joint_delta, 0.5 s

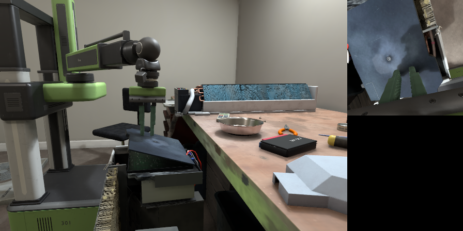R joints 54 136 -3 -91 36, 423 -537 701, -4 -2 -100, -100 0 4, 19. Torso joints 456. Camera 445 -1186 873, 10 98 -18, 100 -10 -1

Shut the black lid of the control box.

R502501506499496499 T459
